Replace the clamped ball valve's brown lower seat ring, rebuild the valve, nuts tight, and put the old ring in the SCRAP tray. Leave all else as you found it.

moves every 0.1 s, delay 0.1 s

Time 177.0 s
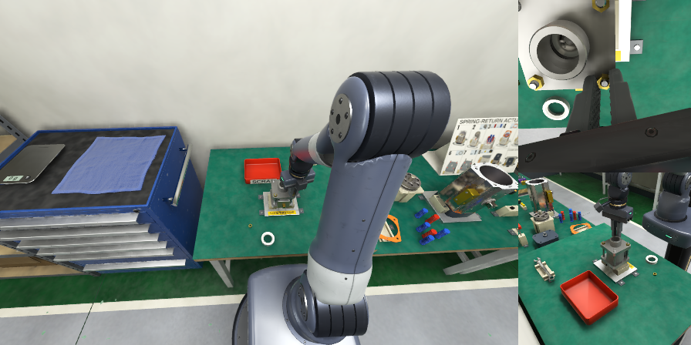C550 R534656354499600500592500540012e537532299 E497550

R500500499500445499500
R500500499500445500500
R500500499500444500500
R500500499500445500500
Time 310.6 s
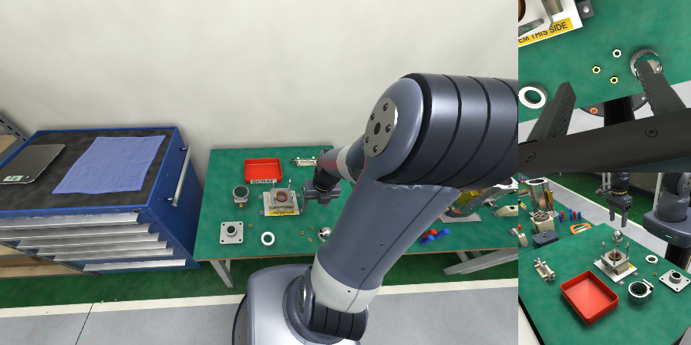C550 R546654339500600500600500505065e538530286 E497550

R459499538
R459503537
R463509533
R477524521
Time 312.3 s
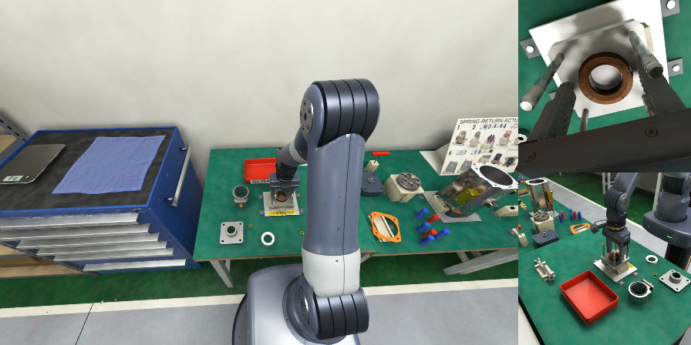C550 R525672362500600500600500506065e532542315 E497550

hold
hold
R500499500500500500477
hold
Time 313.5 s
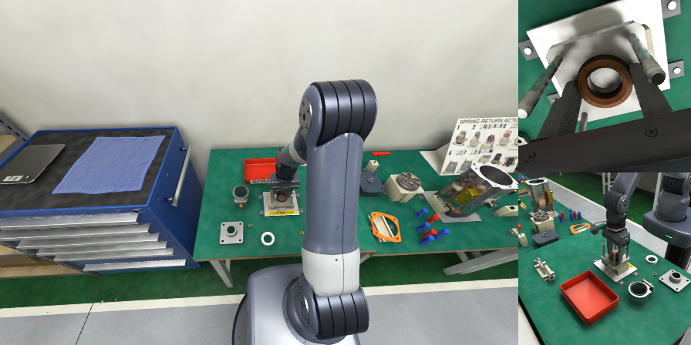C550 R525673362500600500600500506051e532543317 E497550

R500487499
R500482499
R501474499
R501466499
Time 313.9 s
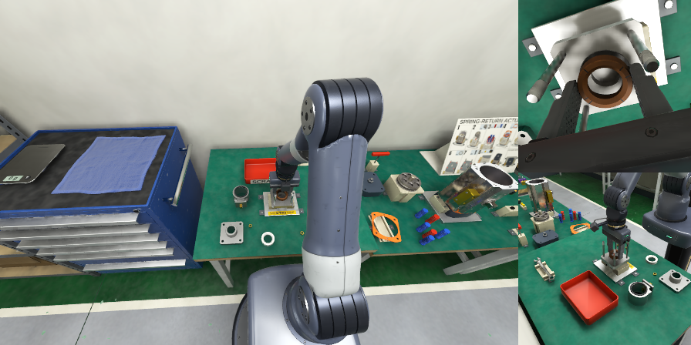C550 R525669362500600500600500506051e532540313 E497550

R501459499
R499460502
R493470517
R486483533
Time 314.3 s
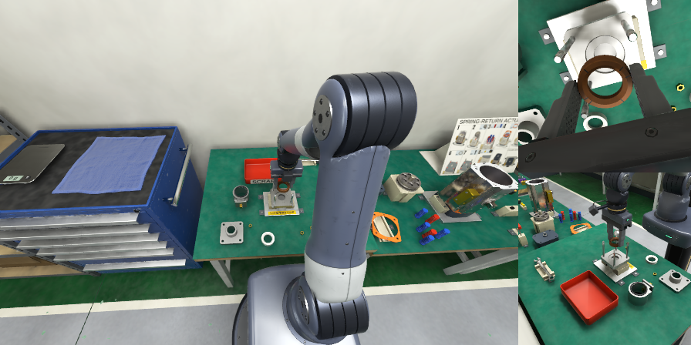C551 R522655361500600500600500505051e530536301 E497550

R482494545
R480500548
R480505549
R480510548
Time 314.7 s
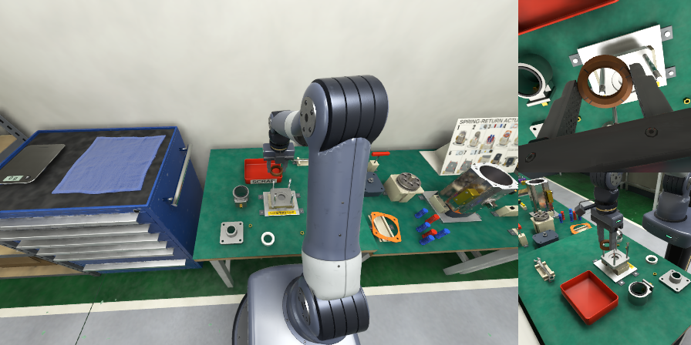C550 R518649380500600499600500506051e530540312 E497550

R480516546
R482523542
R486532534
R490537525
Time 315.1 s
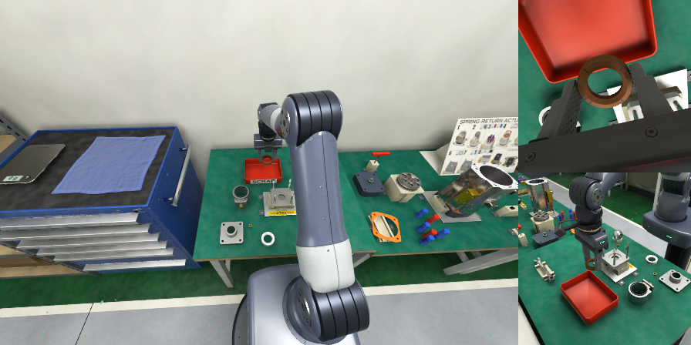C550 R509656400500600499600500506051e525554328 E497550

R494534514
R498525506
R500512501
hold
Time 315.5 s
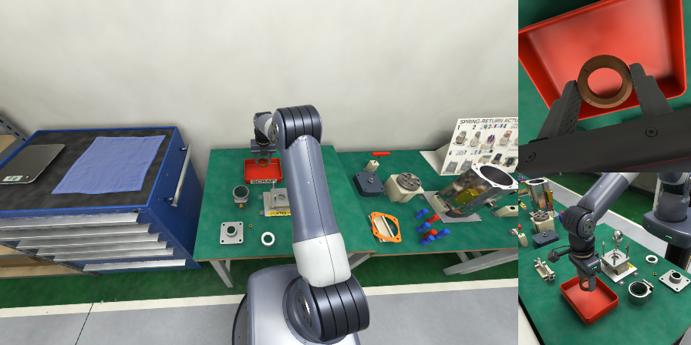C550 R505670407500600499600500506051e522566337 E497550

hold
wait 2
R502499498
hold
hold
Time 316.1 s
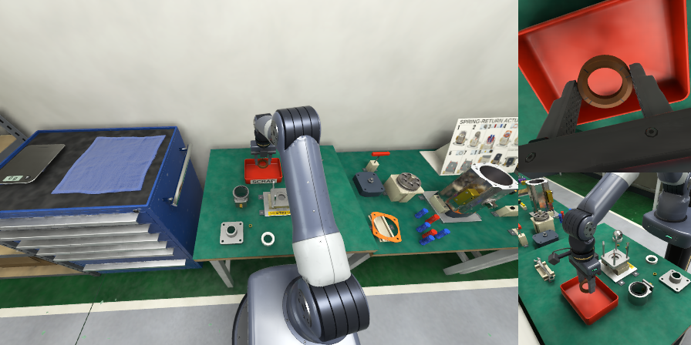C550 R505671407500600500600500506051e522566337 E497550

hold
R501509499
R500519499
R500526499
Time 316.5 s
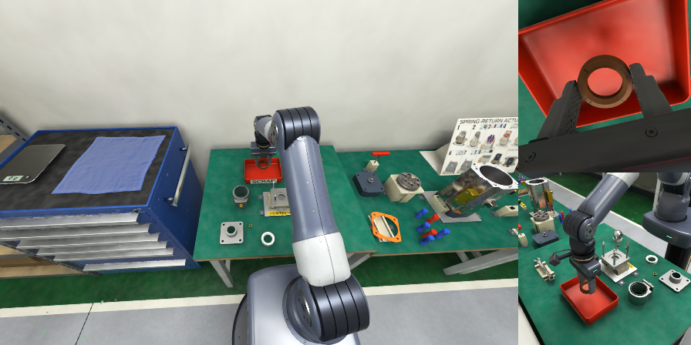C550 R506674407500600499600500506051e522567338 E497550

R500526500
R501520499
R501512499
R501508499
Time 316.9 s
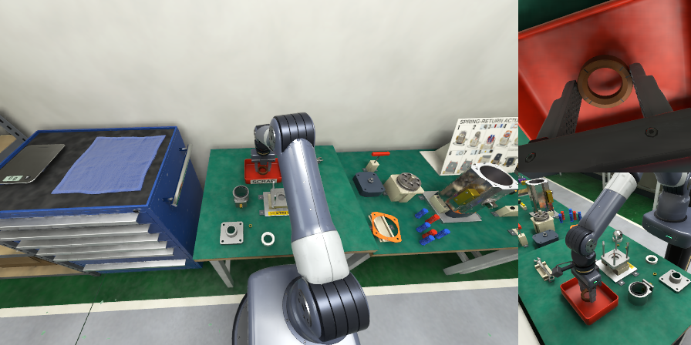C550 R506684407500600500600500506051e521573341 E497550

R501507500
hold
hold
hold
R500500499500500500510
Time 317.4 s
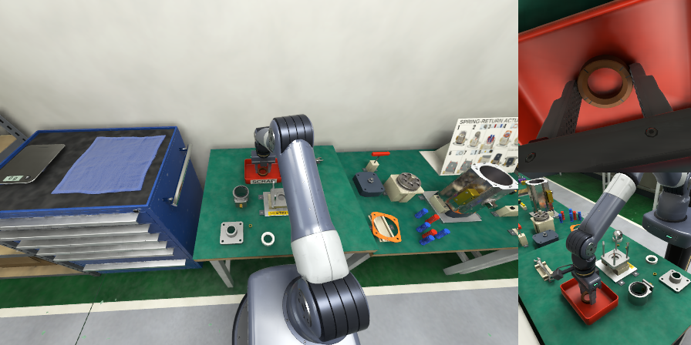C550 R506687407500600500600500506051e521575342 E497550

hold
hold
hold
R501492499
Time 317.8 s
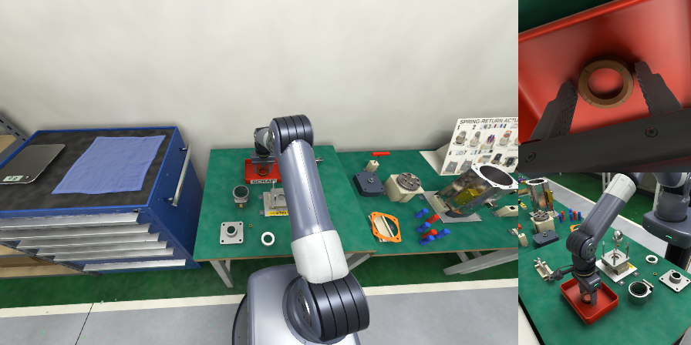C550 R506687407500600499600500506061e521575342 E497550

R501481499
R501468498
R501456498
R501449494500500500503
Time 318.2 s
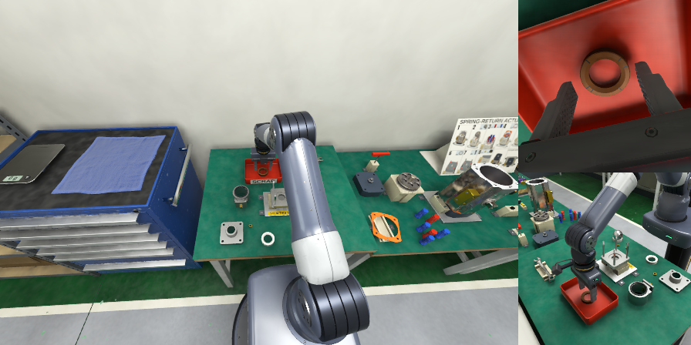C550 R506679407500600500600500506061e522570340 E497550

R501447489
R501451480
R502455471
R503463462
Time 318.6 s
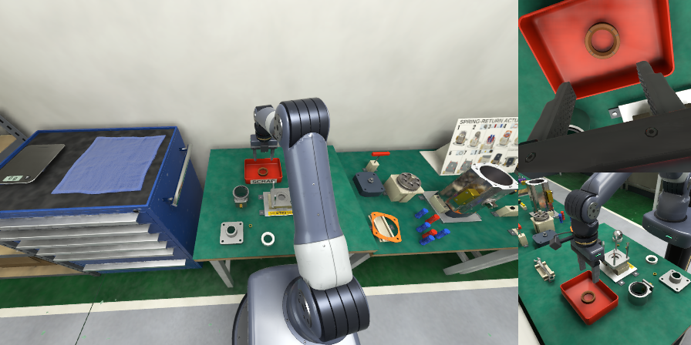C550 R506658402500600500600500506064e523556330 E497550

R503471455
R502479451
R502486448
R503492447
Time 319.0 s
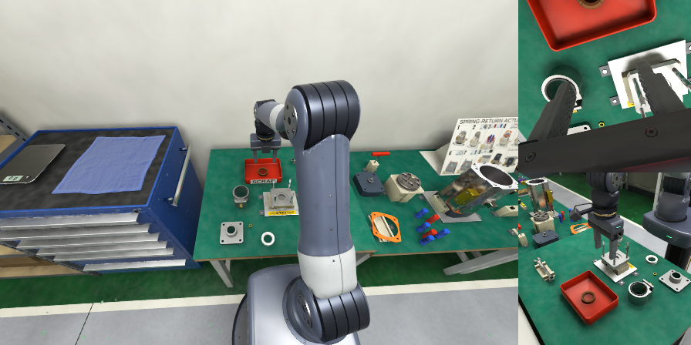C550 R507644384500600500600500506064e526541313 E497550

R503496446
R503500446
R503503447
R503508447
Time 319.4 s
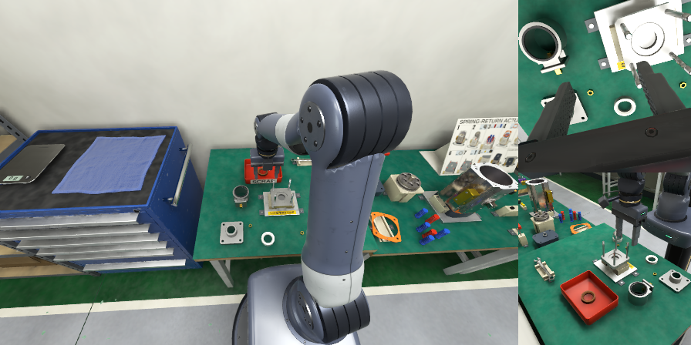C550 R508642361500600500600500506064e529532296 E497550

R503513448
R502519452
R502526455
R502534460500500501500
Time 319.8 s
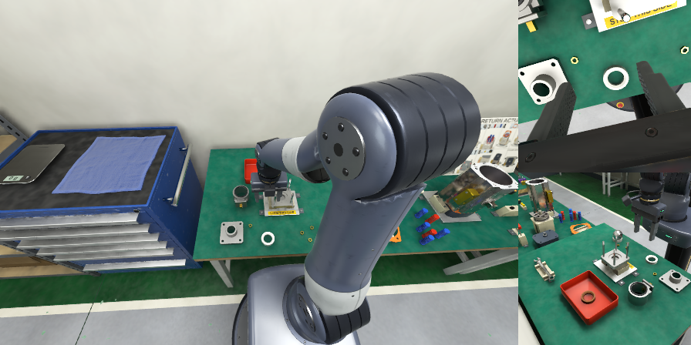C550 R506650338500600500600500505064e527530283 E497550

R502541467
R501545476
R501547484
R501543490
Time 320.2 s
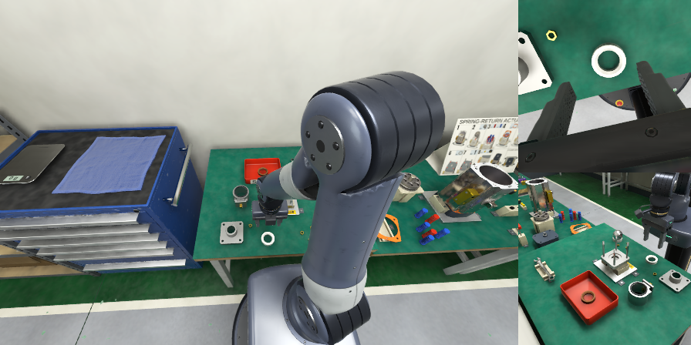C550 R506667323500600500600500505064e522532289 E497550

R501532496
R500519499
R500507500
hold
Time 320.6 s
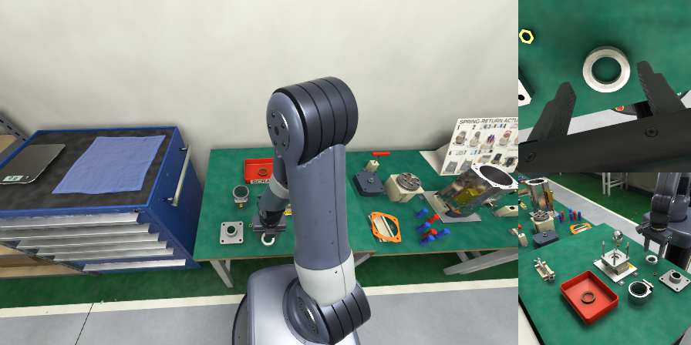C550 R510680321500600500600500506064e519538305 E497550

hold
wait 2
R500500501
hold
hold
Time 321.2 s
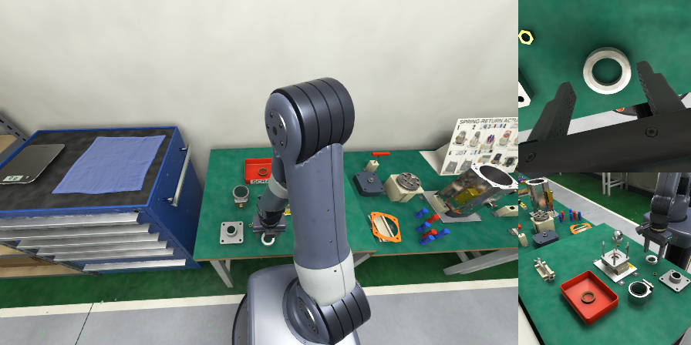C550 R506682320500600500600500505064e515540305 E497550

hold
R502507497
R503514496
R502516497
R501512499
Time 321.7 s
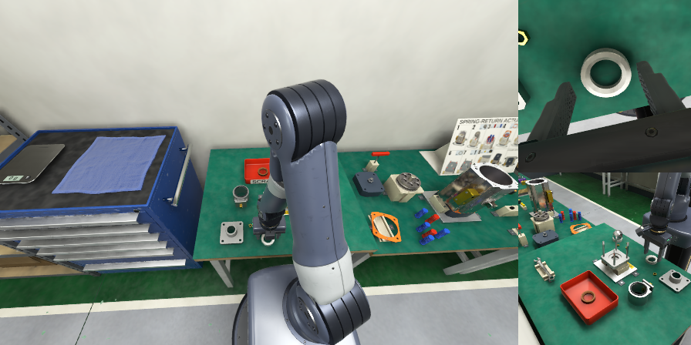C550 R507685320500600500600500505064e513543308 E497550

R501507500
hold
hold
hold
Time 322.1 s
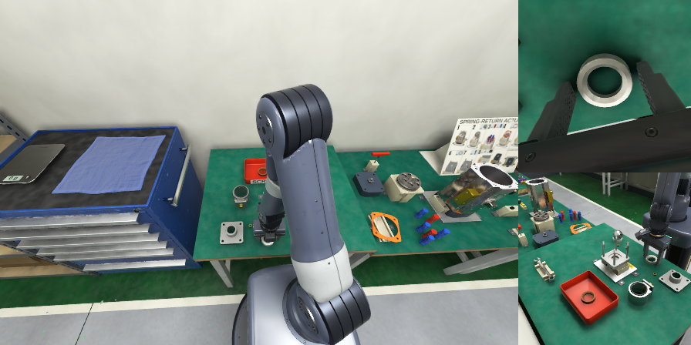C550 R511687321500600500600500506064e515544313 E497550

R500499499500500500478
hold
hold
hold
hold
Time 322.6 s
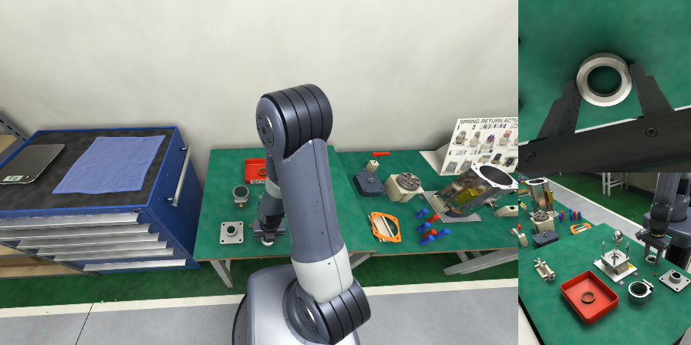C550 R507689319500600500600500505051e511545311 E497550

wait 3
R501488500
R501475500
R502461502
R504452505
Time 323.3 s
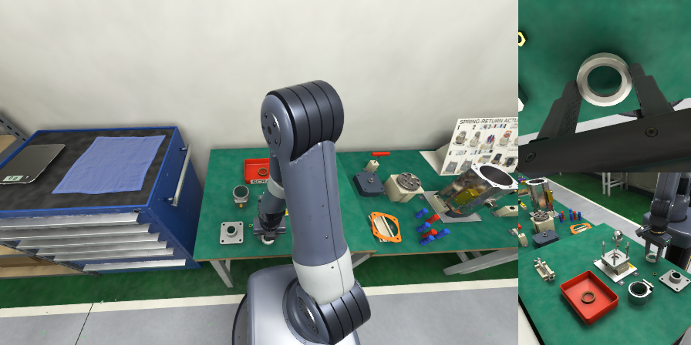C550 R511682321500600500600500506051e518539307 E497550

R506448511
R508450518
R511456528
R514463537
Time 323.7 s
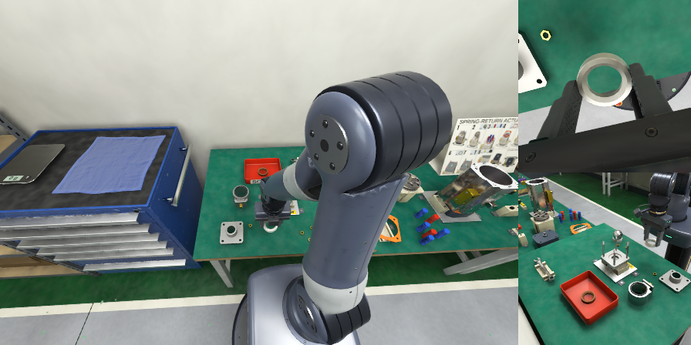C550 R509662325499600500600501505051e526530285 E497550

R517475544
R519486549500500499500
R520494551
R519500549
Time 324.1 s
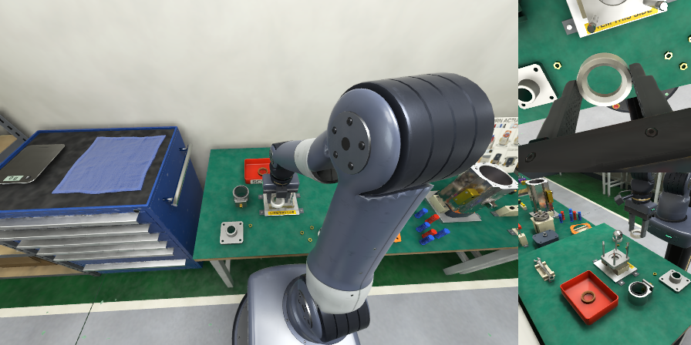C550 R515650343499600500600501505051e530530286 E497550

R515512537
R509524524
R504533511
R501537503
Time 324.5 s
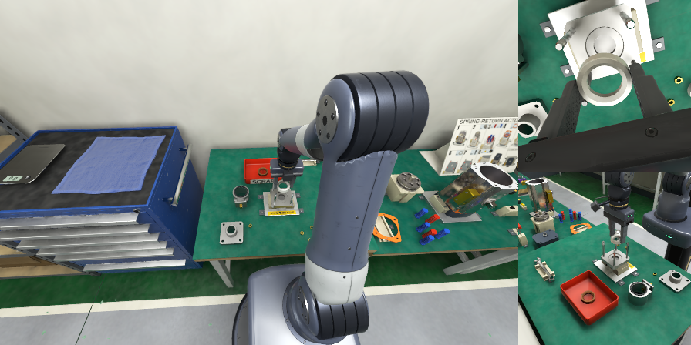C550 R525654361500600499600500506051e534534302 E497550

R500533499
R500525499
R501513499
R501504499
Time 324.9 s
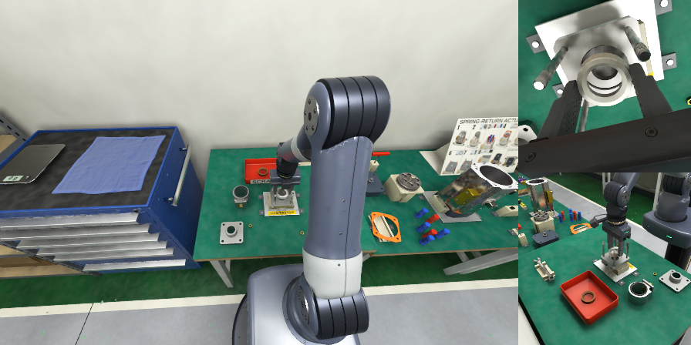C550 R525668362500600500600500506051e533540312 E497550

hold
hold
R500503499
R500506499
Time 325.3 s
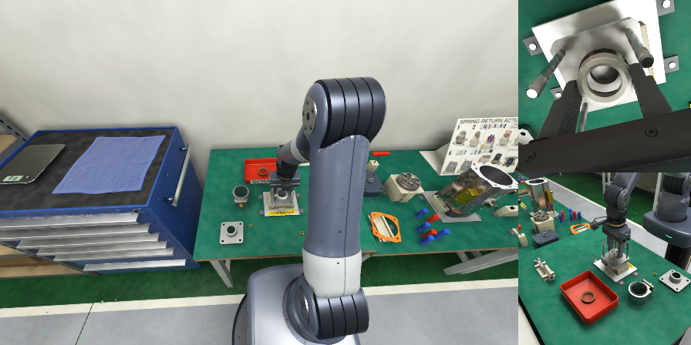C550 R525669362500600500600500506051e532540313 E497550

R500507499
R500506499
R500506499
R501506500
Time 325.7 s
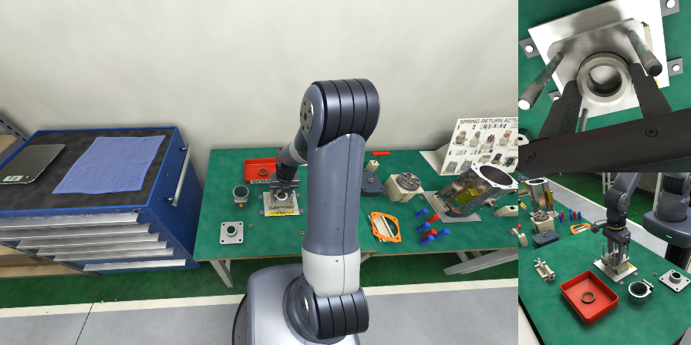C550 R525672361500600500600500506051e532542315 E497550

R501507500
R501510500
hold
hold
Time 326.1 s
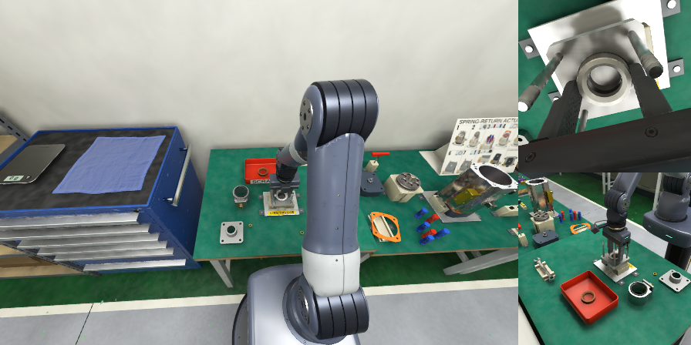C550 R522675361500600500600500505051e528544315 E497550

R500508499
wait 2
R500505499
R500503499
R500500499
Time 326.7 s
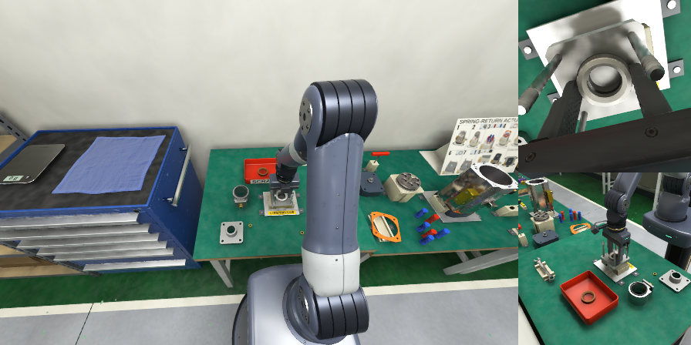C550 R522675361500600500600500505051e528544315 E497550

R500498499
hold
hold
R500499499
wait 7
R500499499500500500514
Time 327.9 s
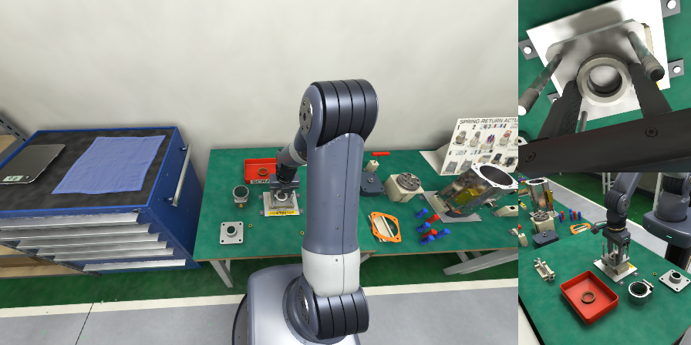C550 R525673361500600500600500506051e532542316 E497550

hold
hold
hold
R501498500
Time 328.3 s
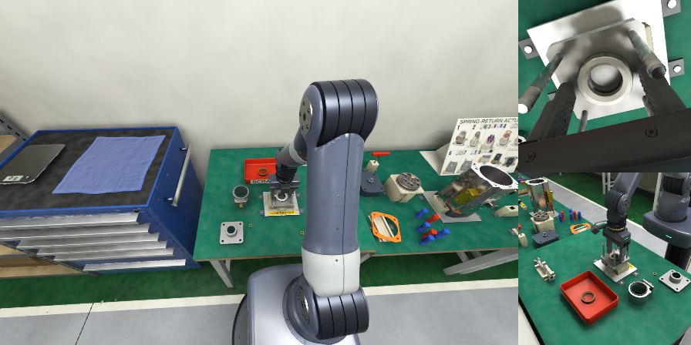C550 R525673361500600500600500506065e532542316 E497550

R501488499
R501475499
R501463499
R503457497
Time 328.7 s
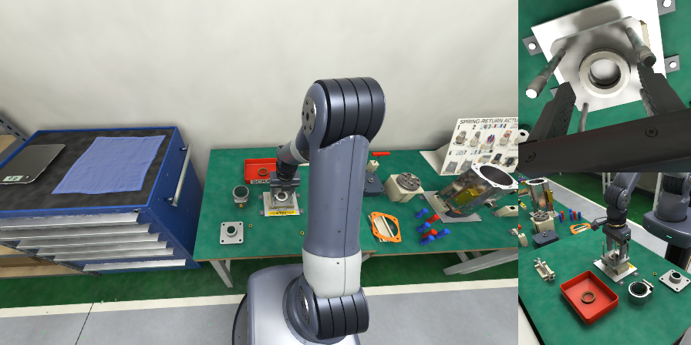C550 R525668361500600500600500506065e533540312 E497550

R510462490
R520473482500500500491
R530486474
R536496468
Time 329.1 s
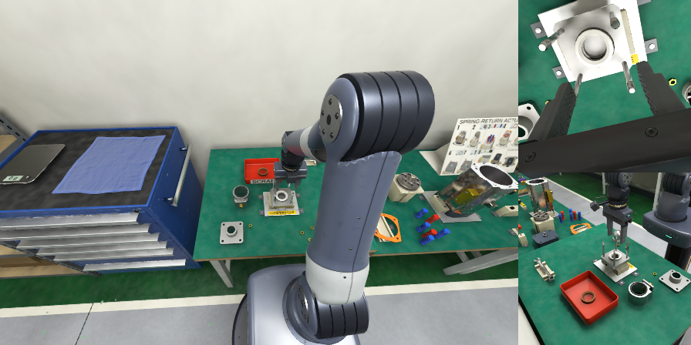C550 R530652358500600500600500506060e536532299 E497550

R538502466
R538504466
R538507467
R537510468
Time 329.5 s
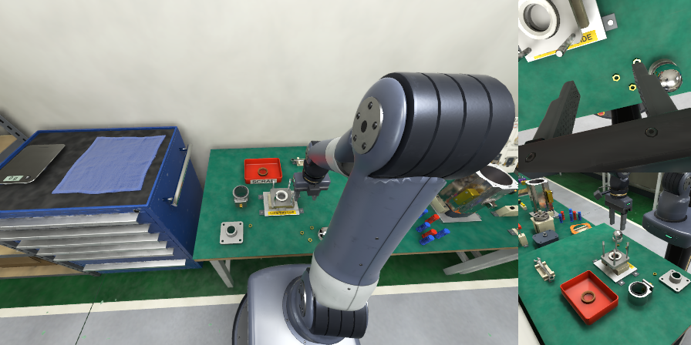C550 R542654342499600501600501505056e537530287 E497550

R536514469
R533520470
R528528475
R522533482
